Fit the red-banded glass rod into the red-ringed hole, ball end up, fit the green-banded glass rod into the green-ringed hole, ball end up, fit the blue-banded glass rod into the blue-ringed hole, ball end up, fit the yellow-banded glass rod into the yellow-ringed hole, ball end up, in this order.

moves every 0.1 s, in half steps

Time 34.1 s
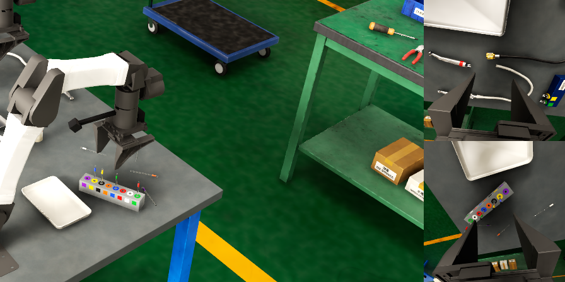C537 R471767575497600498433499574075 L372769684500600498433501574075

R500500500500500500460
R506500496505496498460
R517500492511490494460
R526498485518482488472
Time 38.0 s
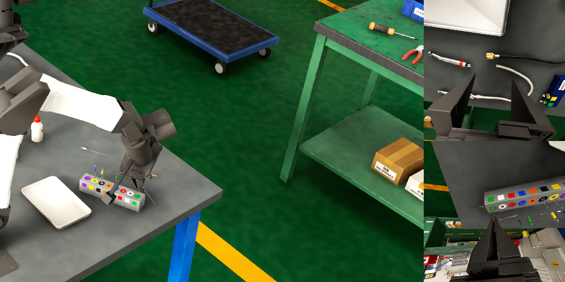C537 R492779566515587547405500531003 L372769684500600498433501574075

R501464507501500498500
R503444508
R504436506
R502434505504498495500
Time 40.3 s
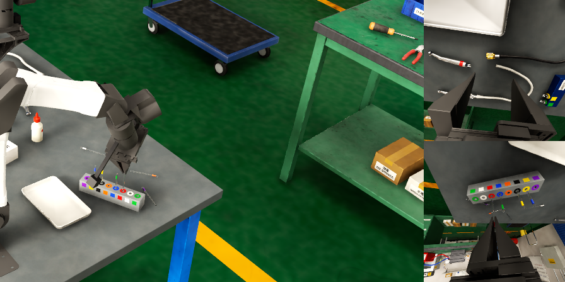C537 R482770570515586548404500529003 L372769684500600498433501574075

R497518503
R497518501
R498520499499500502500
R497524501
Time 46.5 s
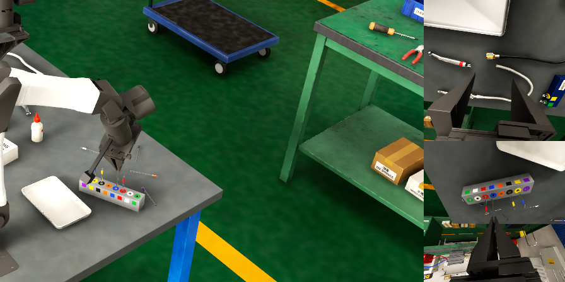C537 R479769569514587547405499530003 L372769684500600498433501574075

R543492462
R556496472
R559500490
R552506505
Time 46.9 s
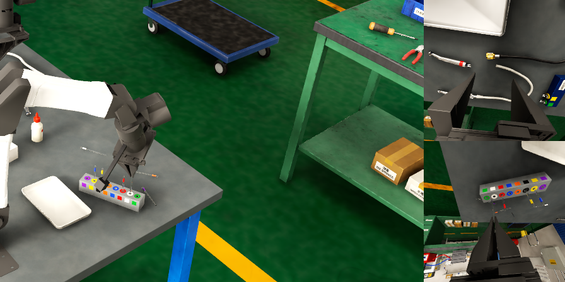C537 R489768565515587547405500530003 L372769684500600498433501574075

R533514510501500503500
R517522505
R510516502
R508510501
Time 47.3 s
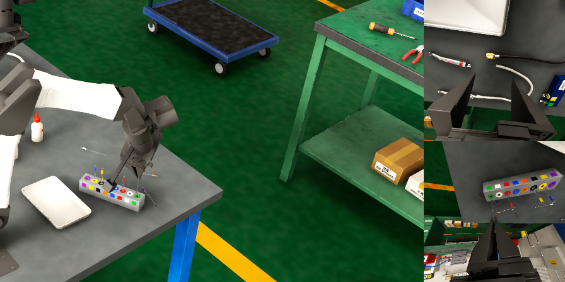C537 R492770566514587547405499530003 L372769684500600498433501574075

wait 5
R503512499499500502500
R502518496497500501500
R502520496
R504522495497502501500
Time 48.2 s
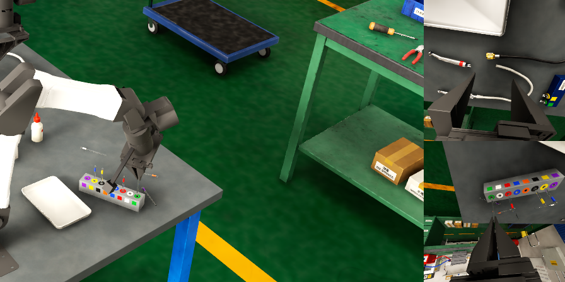C537 R492771566514587547405500530003 L372769684500600498433501574075

R503524497
R500524500499500502500
R499524497
R499524497
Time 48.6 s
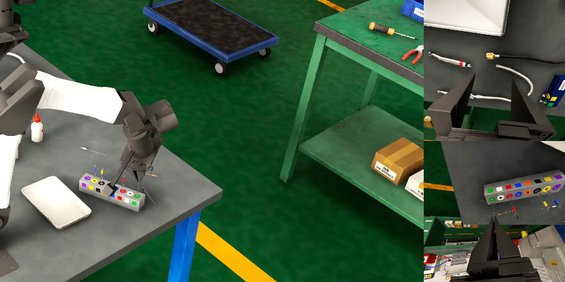C537 R492773566515587547405500530003 L372769684500600498433501574075

R498524499
R499524497
R499524497
R502524496
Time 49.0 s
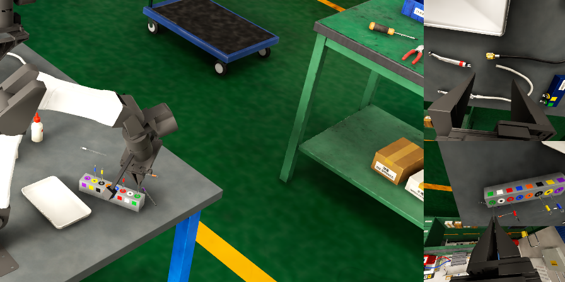C537 R492776566515587547405500530003 L372769684500600498433501574075

R499524497
R498524499
R499524497
R499524497
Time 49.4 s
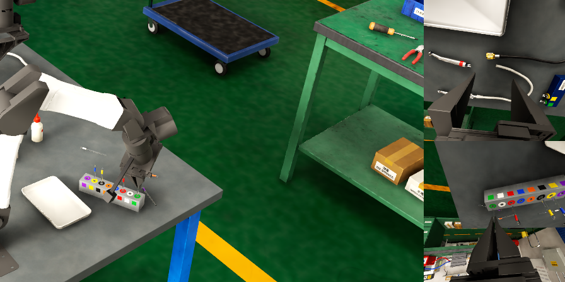C537 R492778566514587547405500530003 L372769684500600498433501574075

R499524497
R499524497
R499520497
hold
R498518495
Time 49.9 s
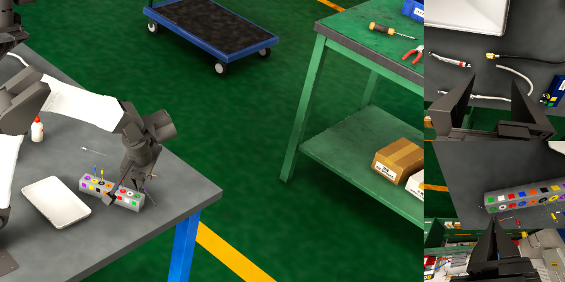C537 R492780566515587547405500530003 L372769684500600498433501574075

hold
R496518498498500504500
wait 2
R497516497498500504510
R497514497
hold
R496510498
R500486500500500500500
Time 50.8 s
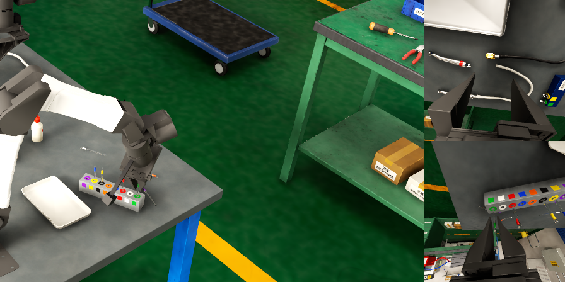C537 R492780566515587547405500530013 L372769684500600498433501574075

R502460501501500498500
R504436502502500496500
R504426502
R490438502502500496500
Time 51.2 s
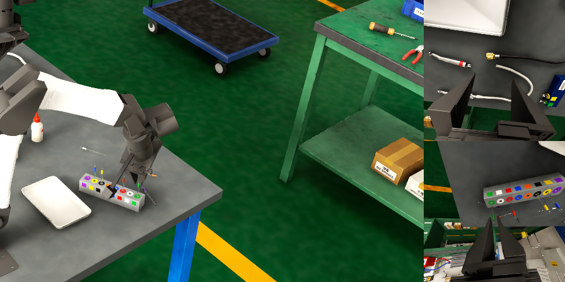C537 R491773566514587547404499530013 L372769684500600498433501574075

R473460508499500497500
R451480518
R433490530502500496500
R411500534
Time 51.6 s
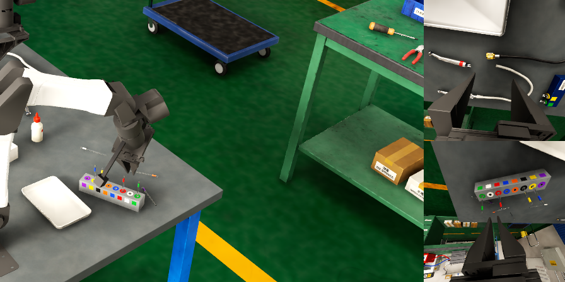C537 R486769568515587547404500530013 L372769684500600498433501574075

R404502535
R412502532
R425502527
R446502518
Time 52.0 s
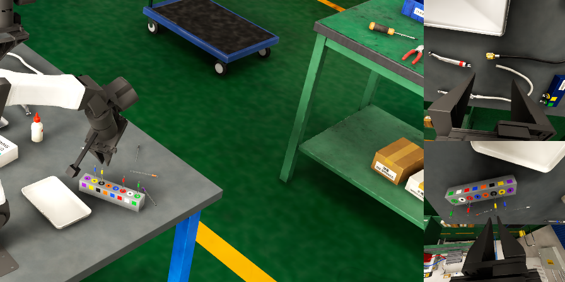C537 R468769575515587547404500529013 L372769684500600498433501574075

R462502512
R480500507501502498500
hold
hold
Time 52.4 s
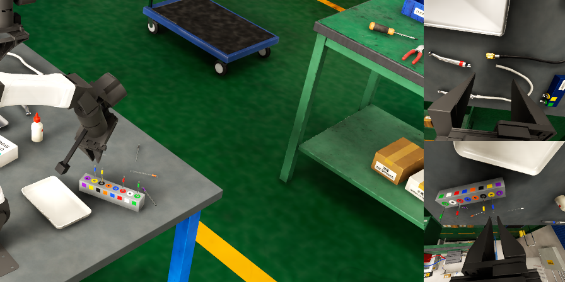C537 R464769577515587547405500530013 L372769684500600498433501574075

hold
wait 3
R498518499500500500500
R498536499497500501500
R498550499
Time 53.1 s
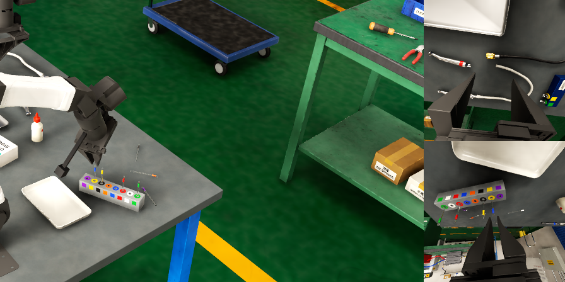C537 R463772576514587547405500530013 L372769684500600498433501574075

R500554500
R498550499499500502500
R498540499
R497526501
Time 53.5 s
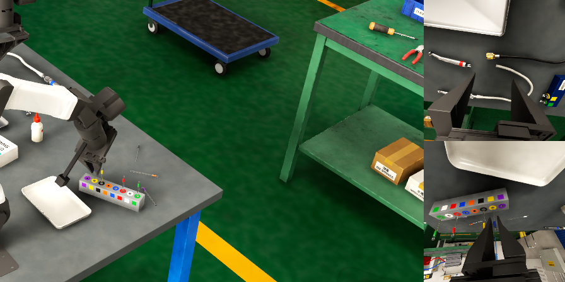C537 R464780577514587547405500530013 L372769684500600498433501574075

hold
hold
hold
R498508499499500502487
hold
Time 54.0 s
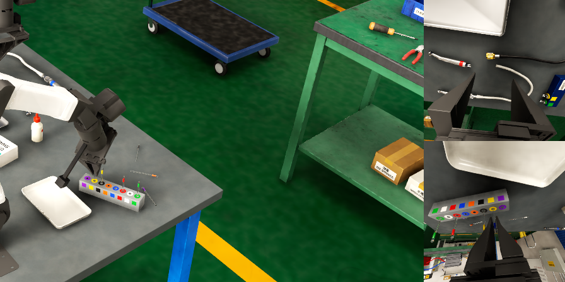C537 R464780576515587547405500530003 L372769684500600498433501574075

hold
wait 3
R501486503500500500500
R503464503501500498500
R505446504503500497500
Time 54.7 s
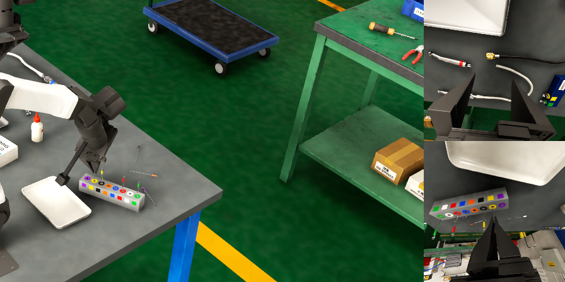C537 R464778577514588546405500530003 L372769684500600498433501574075

R506440502
R504442500
R506448492505500498500
R514460478505500498500
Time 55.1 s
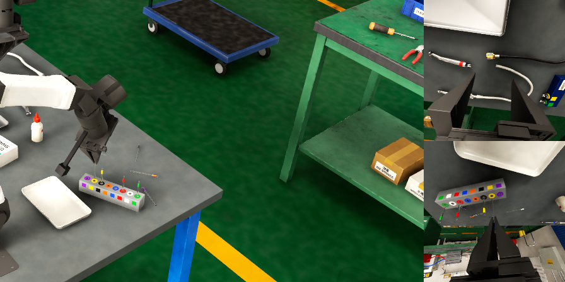C537 R464770576515587547405500530003 L372769684500600498433501574075

R527472464
R542486464502500501500
R555496474
R561500494
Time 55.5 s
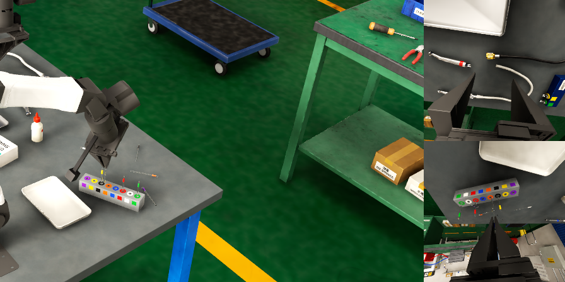C537 R472768570515586548405500531003 L372769684500600498433501574075

R557506509
R536514511
R517522505499500502500
R508516501
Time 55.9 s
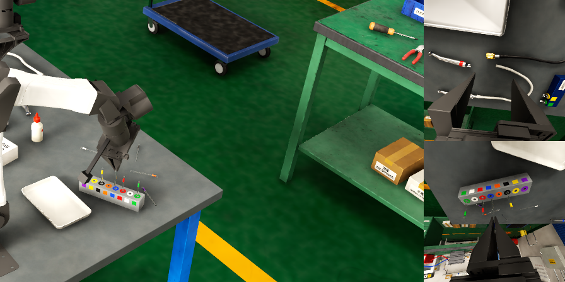C537 R477770571514587547405499531003 L372769684500600498433501574075

hold
hold
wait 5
R500512496498500499500
R501516494498502499500
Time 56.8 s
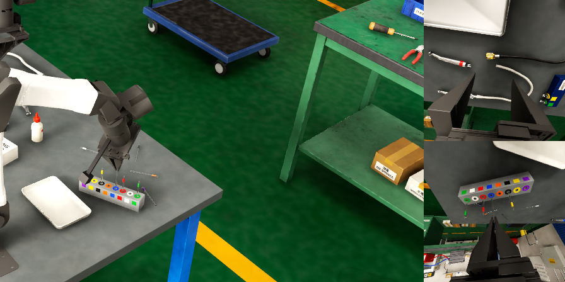C537 R478770571515587548405500531003 L372769684500600498433501574075

R501516494
R501514498
R503514499500500500500
R501516498
